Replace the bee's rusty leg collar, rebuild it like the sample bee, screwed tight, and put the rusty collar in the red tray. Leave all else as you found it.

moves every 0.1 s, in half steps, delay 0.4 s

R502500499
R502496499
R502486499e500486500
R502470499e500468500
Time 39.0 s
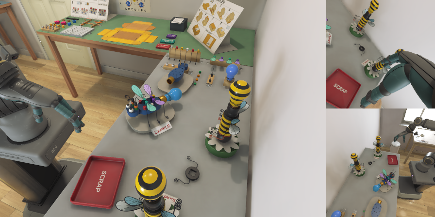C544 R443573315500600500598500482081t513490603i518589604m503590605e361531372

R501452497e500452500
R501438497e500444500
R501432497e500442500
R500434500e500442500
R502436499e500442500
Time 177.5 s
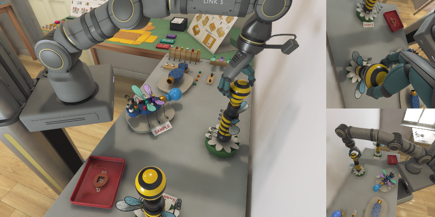C544 R553580353545589508412546489051t512508605i520572605m506572605e479535373

Rt502509499i499496500m500495499
Rt499500500i500499500m500500501
Rt499499500i500501500m500501500
Rt499499500i500502500m500502500
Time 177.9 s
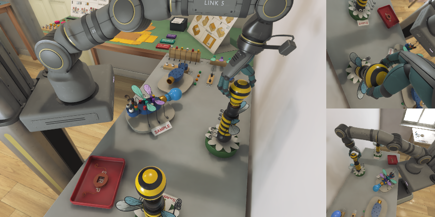C544 R553580353545589505411545495051t512508605i520572605m506572605e480535372

Rt500499500i500502500m500502500
Rt500498500i500503500m500503500
Rt501494500i500505500m500505500
Ri500503500m500504500
Ri500502500
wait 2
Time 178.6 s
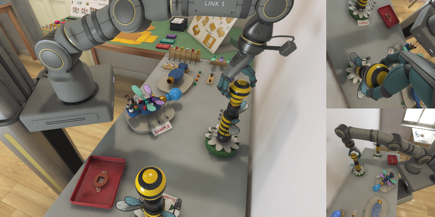C544 R553580353545589505411545495057t511506605i520575605m506575605e480536372

hold
R498498498500482498500
R496496496498448496500
R498496494498410494500
R500496492498378496500
R504498492498358498500
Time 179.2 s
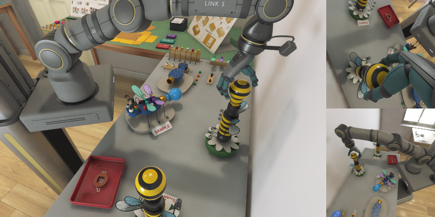C544 R553580353545589505411545495066t512500605i520579605m506579605e480536372

R506500492498348498500
R508500494500346498500
R510498496500344500500
R512498497500344500500
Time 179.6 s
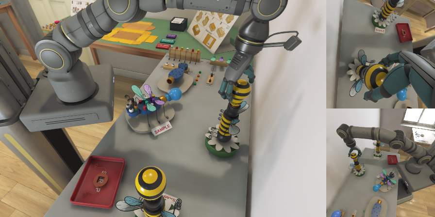C544 R553580352540588525425547454066t512500605i520579605m506579605e477530374

R512498499500344500500
R510498501500344498500
R508498504500344498500
R508498508500344498500
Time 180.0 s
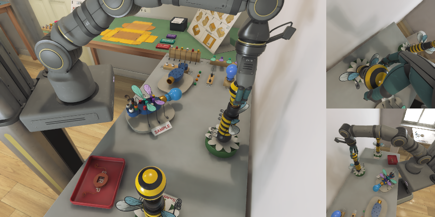C544 R553580352508588547485547413066t512500605i520579605m506579605e475526373

R506500508500344498500
R504500510500344500500
R502500510500344500500
R500498510500344498500
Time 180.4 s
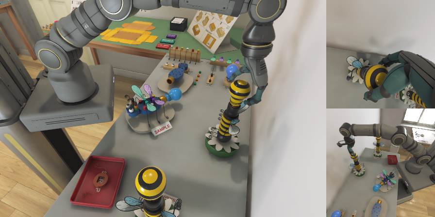C544 R553580353470588537556547432066t512500605i520579605m506579605e474526370

R498500508500346498500
R494500508500346500500
R492500506500344500500
R492500506500344500500
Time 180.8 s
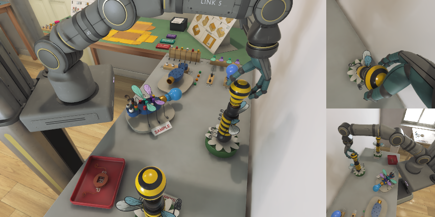C544 R554580353453588501588547498066t512500605i520579605m506579605e476530366

R490500504502344500500
R490500502500344500500
R488500501500344500500
R488500499500344500500
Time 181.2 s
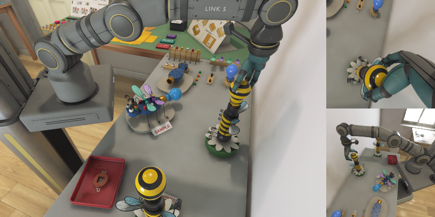C544 R553580353465588469567547558066t512500605i520579605m506579605e478535364

R488500497500344500500
R490498495500352500500
R492498494500364500500
R494498496500394500500
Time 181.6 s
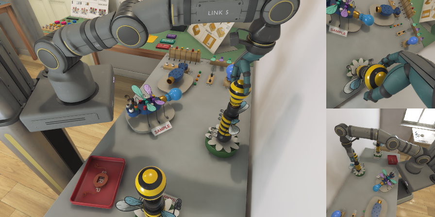C544 R553580353505588453490547588066t512500605i520579605m506579605e480540365

R496498498500434500500
R498500498500468500500
hold
hold
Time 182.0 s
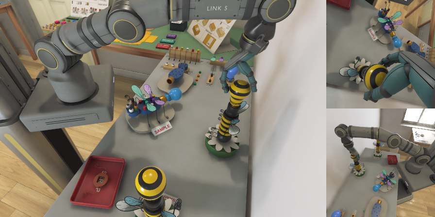C544 R553580353535588468435547560066t512500605i520579605m506579605e479536365

hold
Rt500503500i500498500m499497500
Rt500508500i500492500m499492500
Rt500502500i500499500m500499500
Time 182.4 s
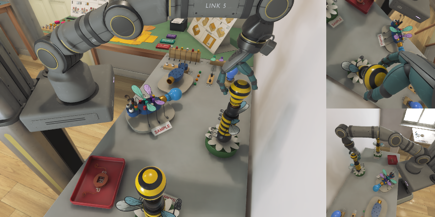C544 R552580353542588480421547539066t512500605i520579605m506579605e478534364

R502500500t501510500i500496500m500496499
Rt501519499i499492500m500492499
Rt502525496i499488499m500488498
Rt501523497
Rt502526495i499487499m500488498
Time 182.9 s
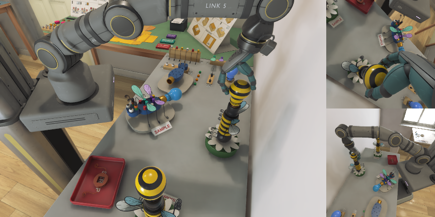C544 R552580353542588480421547539057t512505605i520574606m505574606e478534364

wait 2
R498500500500502500500i499488499
R498500500500512500500
R500502502500526502500
R502502502500552502500
R502502504500576500500
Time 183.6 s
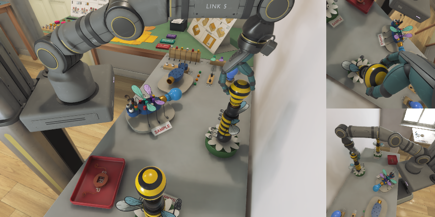C544 R553580353543588479421547539050t513508605i520571605m505571605e478535365

R504502506500608500500
R506502506500632500500
R510502505502648500500
R512502503502654500500t503525496i499489499m500489498
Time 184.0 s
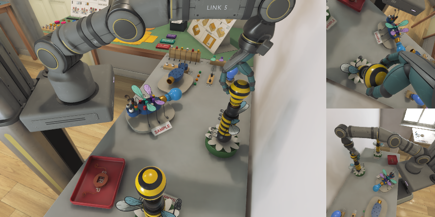C544 R553580353538588473428547551050t512508604i520571605m505571605e479536365

R512502501502656500500
R512502499502656500500
R512502497502656500500
R512502495500656500500
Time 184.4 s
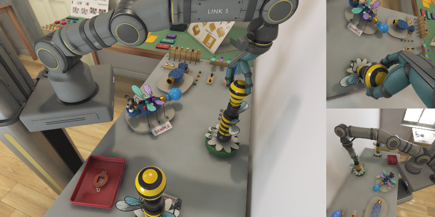C544 R553580353517588455469548582050t512508604i520571605m505571605e480539365

R510502494500658500500
R508502492500658500500t504524496m500490498
R505502490502658500500
R503502490502658498500
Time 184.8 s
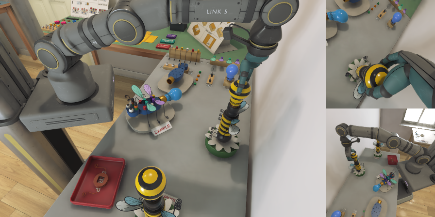C544 R553580353474588461549547573050t512508604i520571605m505571605e479538364

R501502490500658498500
R498502490498656500500
R496502490500656500500
R496502492500656500500e491480520
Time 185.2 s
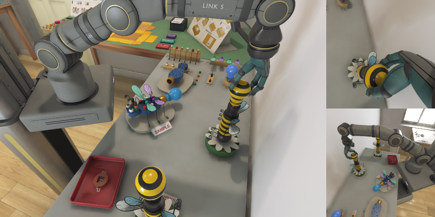C544 R553580353453588495587548511051t512508604i520571605m505571605e477532365

R494502494500658500500e495486520
R492502496498658500500
R490502499498658500500
R490502500498658500500
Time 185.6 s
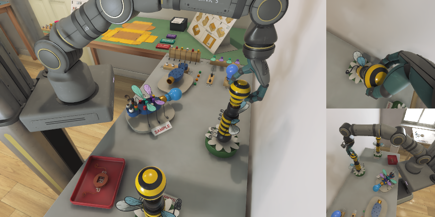C544 R553580352465588532565548441051t513508604i520571605m506571605e475528368

R490502500500658500500i498490500m499491499
R492502502500658502500t503523497
R492502506500656502500
R494504506500654502500t503526496i499489499m500490499
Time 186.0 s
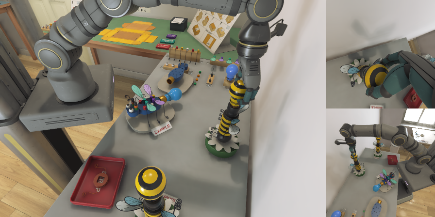C544 R553580352501588547498547412051t513508604i520571605m506571605e474525372

R494502508500636502500i499488499
R496502506500612502500t503526495m501489498
R498502504500574502500
hold
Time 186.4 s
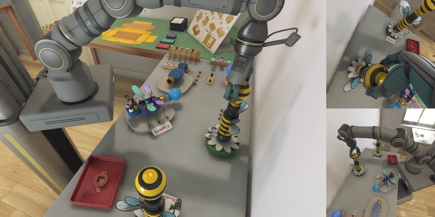C544 R553580353536588531432548444051t513508605i519571606m504571605e476527374

hold
R500502500500506500500
hold
Rt502526496i499489499
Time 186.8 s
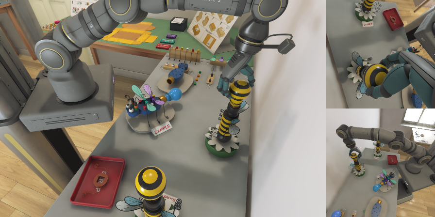C544 R553580353547588506412547490051t513508604i520571606m505571605e478531375

R500502498
Rt501513499i500495500m500495499
Rt500501500i500501500m500500501
Rt500499500m500501500
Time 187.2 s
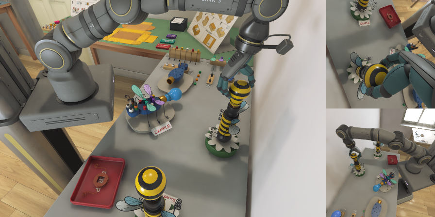C544 R553580353547588504412547493051t513508604i520571606m505571605e478531375

Rt500499500i500502500m500502500
Rt500499500i500502500m500502500
Rt501498500i500503500m500503500
Rt500493500i500507500m500507500
Rt500494500i500505500m500505500
Rt499497500
Rt500501500
hold
Rt500501500
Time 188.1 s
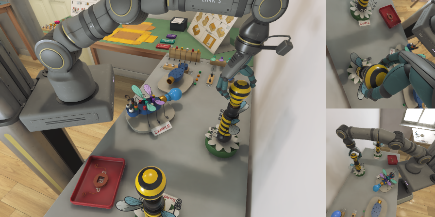C544 R553581353547588504412547494059t513503604i520575606m505574605e478531374

R500498498500482500500
R500496496500448500500
R502494494500410500500
R504494492500378500500
R506496492500358500500
R508498492500350500500
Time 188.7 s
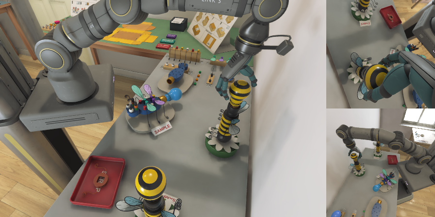C544 R553581353547588505412547490066t513500604i520579606m505578605e478531374

R510500494500346500500
R510500496500344500500
R510500498500344498500
R510498499500344498500
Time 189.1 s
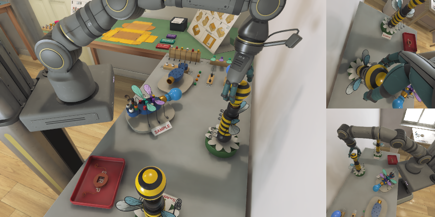C544 R553580352534588533436547439066t513500604i520579606m505578605e476528375

R510498501500344498500
R510498505500344500500
R508500508500344500500
R506498508500344498500
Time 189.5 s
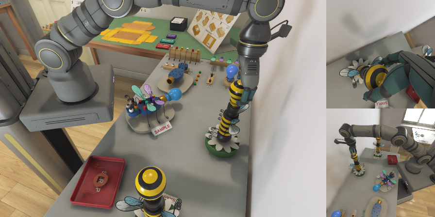C544 R553580352503588547494547412066t513500604i520579606m505578605e475526372

R504500508500344498500
R502498510500344498500
R500498510500346500500
R498500508500346500500
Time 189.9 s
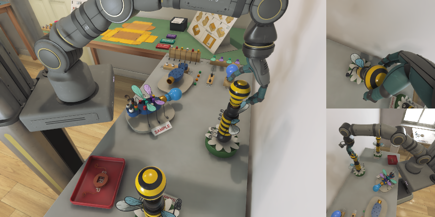C544 R554580353466588533563547438066t513500604i520579606m505578605e475527369

R494500508500344500500
R492500506500344500500
R490500506500344500500
R490500504502344500500
